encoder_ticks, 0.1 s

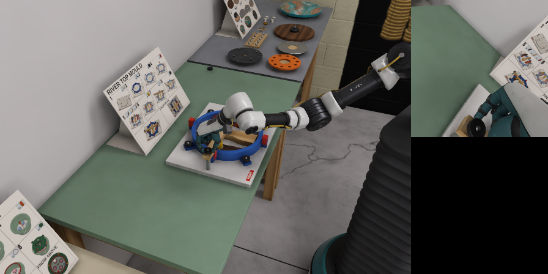R joints 36 32 72 1 -83 44, 542 -557 114, 0 0 -100, 55 -83 -1, 10, tips 9 29 124, 17 64 125, 7 45 63, -10 43 56, -22 42 51. Torso joints 371. Base. Camera 1229 200 970, -53 -59 -61, -74 67 -1
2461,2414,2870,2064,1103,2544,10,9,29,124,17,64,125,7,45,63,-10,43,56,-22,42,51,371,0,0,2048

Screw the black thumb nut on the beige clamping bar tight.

2462,2415,2870,2066,1100,2543,0,20,46,119,17,49,120,7,45,62,-11,43,56,-21,41,52,371,0,0,2048
